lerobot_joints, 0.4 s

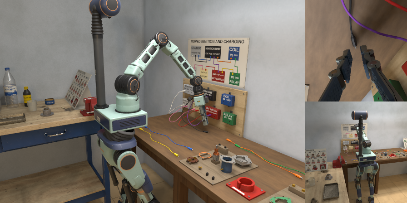R joints -21 44 -31 107 19 25 37, 553 -89 76, 16 -23 -96, 82 57 0, 21. Torso joints 406. Base. Camera -521 -1186 599, 50 83 -25, 86 -52 0
{"j1.pos": -21.3, "j2.pos": 44.1, "j3.pos": -31.3, "j4.pos": 106.5, "j5.pos": 19.5, "j6.pos": 25.4, "j7.pos": 37.4, "grip.pos": 15, "t1.pos": 405.6, "forward.pos": 0.0, "left.pos": 0.0, "turn_left.pos": 0.0}

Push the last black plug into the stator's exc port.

{"j1.pos": -20.0, "j2.pos": 50.4, "j3.pos": -29.2, "j4.pos": 105.2, "j5.pos": 22.3, "j6.pos": 21.3, "j7.pos": 39.9, "grip.pos": 15, "t1.pos": 405.7, "forward.pos": -0.1, "left.pos": 0.0, "turn_left.pos": 0.0}
